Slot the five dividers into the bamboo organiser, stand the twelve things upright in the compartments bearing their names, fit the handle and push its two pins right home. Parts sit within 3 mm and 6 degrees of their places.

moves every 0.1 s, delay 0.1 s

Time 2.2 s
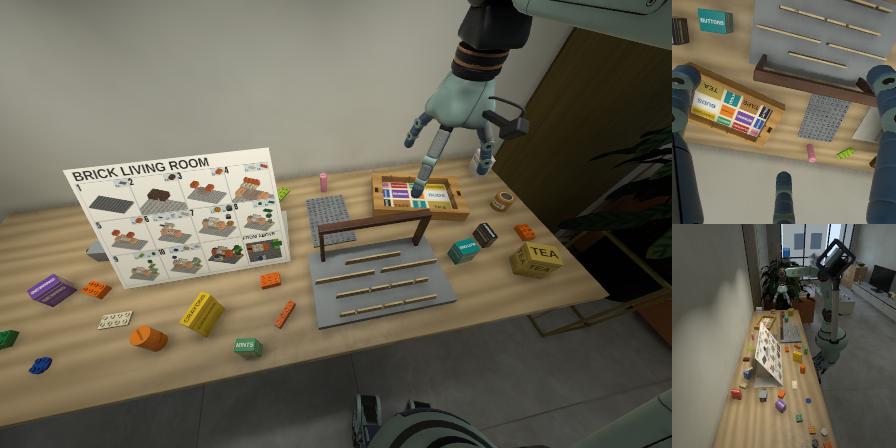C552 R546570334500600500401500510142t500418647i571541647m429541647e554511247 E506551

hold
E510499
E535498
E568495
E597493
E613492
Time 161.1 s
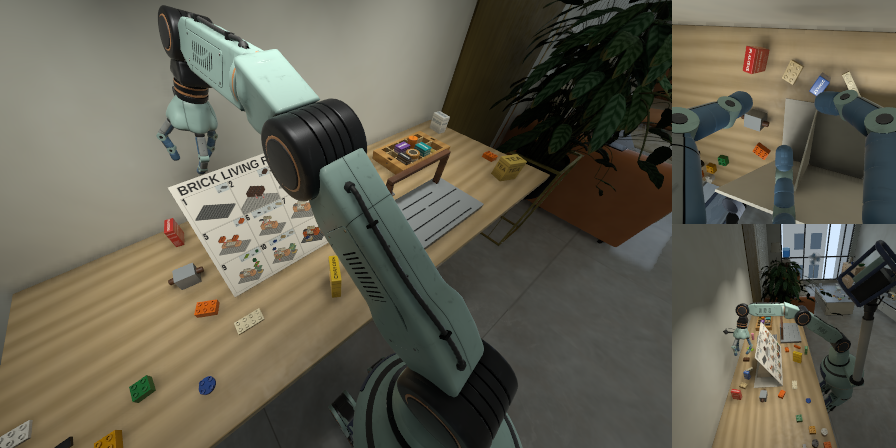C549 R414589372464593494592537514061t500461647i533519647m467519647e495543313 E464549

R501552502
R500552502
R500548501
R500538501
R500525501
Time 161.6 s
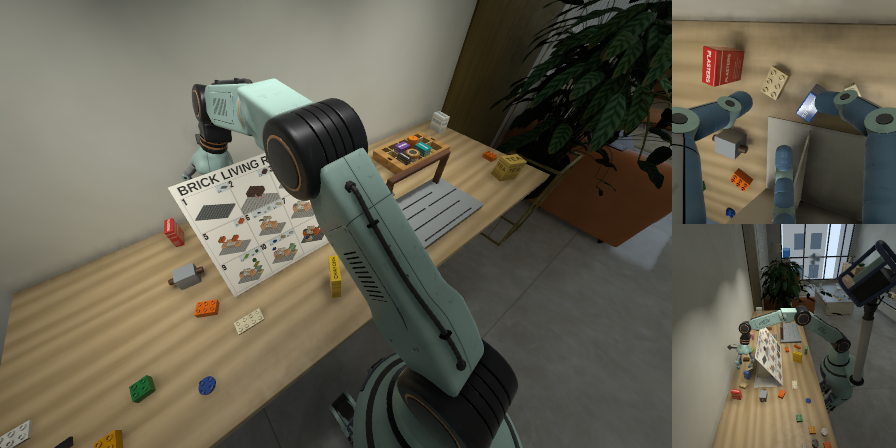C549 R414617373463593494592537514061t500461647i533519647m467519647e495544314 E464549

R500514500
hold
hold
hold
hold
R500489500
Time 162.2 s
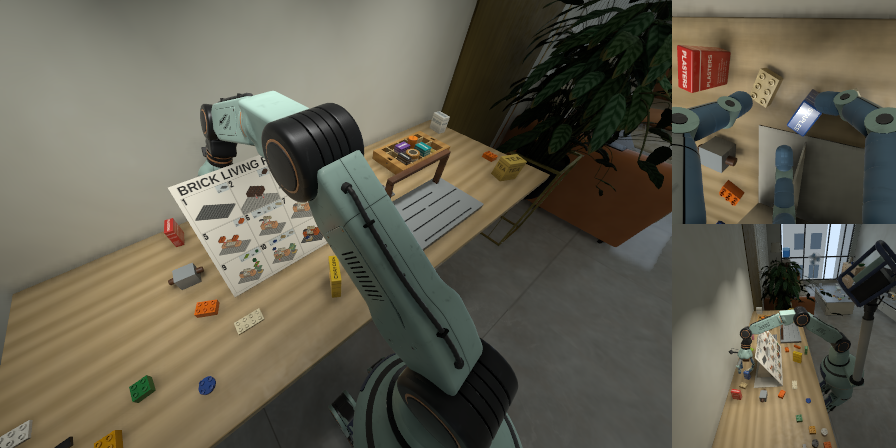C549 R414624373463593494592537514061t500461647i533519647m467519647e494545315 E464549

R500476500
R501465500
R500456500
R500451500
R500452499
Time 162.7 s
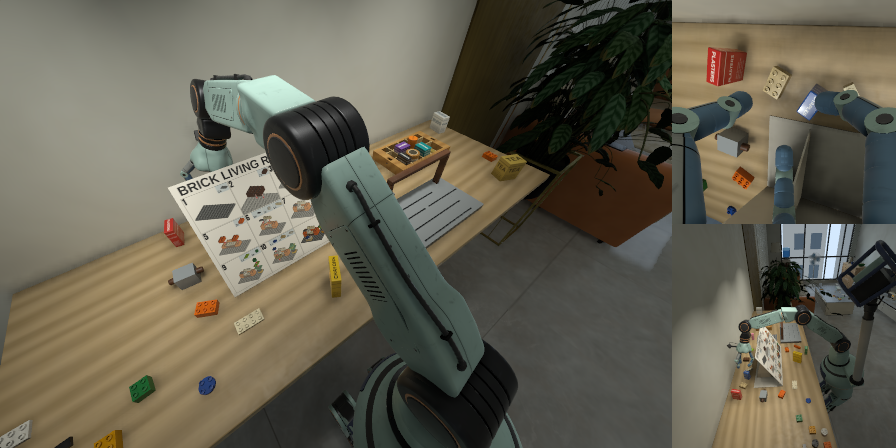C549 R414609373463593495592537514062t500461647i533519647m467519647e496543313 E464549

R500451499
R502450499
R505452496
R509454492
R514455488
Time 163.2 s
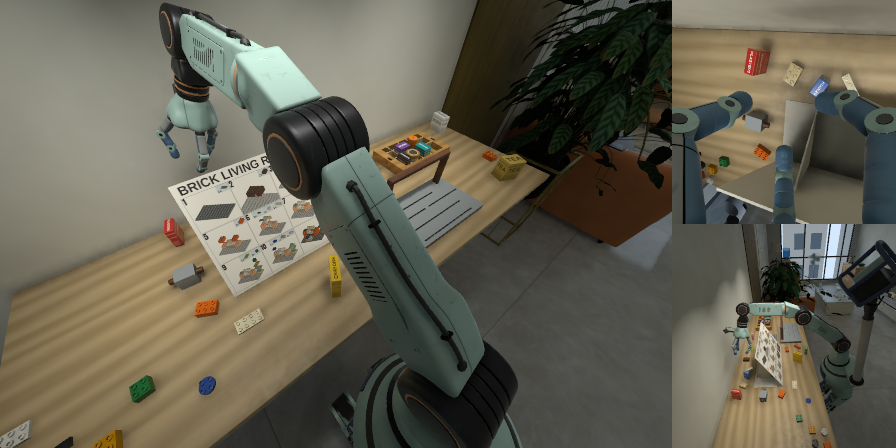C549 R415582372463593495592537514062t500461647i533519647m467519647e495543313 E464549

R518458484
R522463481
R523469480
R519477483
R514486487
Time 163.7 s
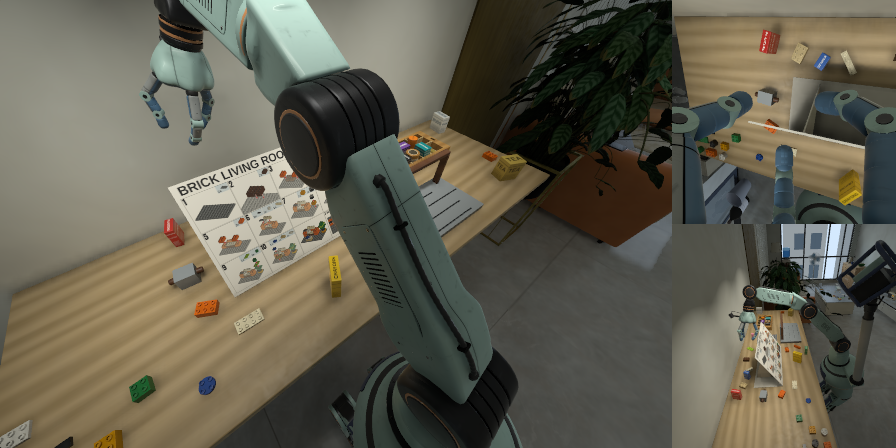C549 R425560364463593495592538514062t500461647i533519647m467519647e502533306 E464549

R507494494
R502498498
hold
hold
B500499500
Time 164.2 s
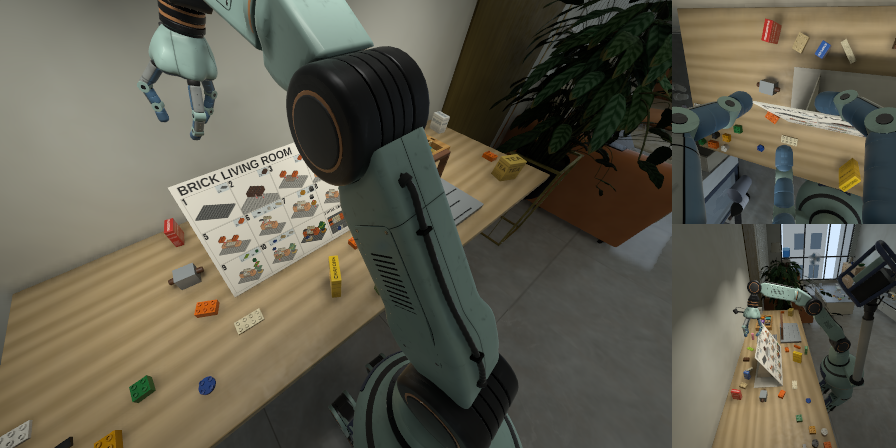C549 R429557360463593494592537514062t500461647i533519647m467519647e506528302 E464549

B500496500
B500492500
B500488500
B500484500
B499480500
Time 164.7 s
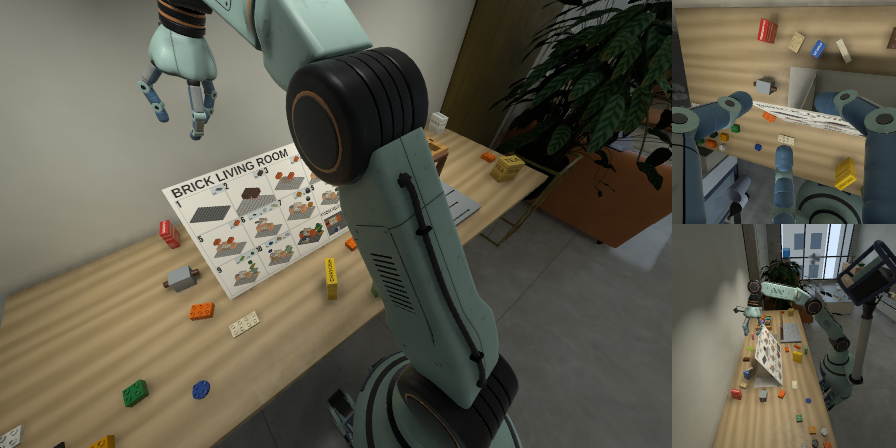C549 R429557360463593494592537514062t500461647i533519647m467519647e505529302 E464549

B499477500
B500473500
B500470500
B499468501
R501500501 B499467501
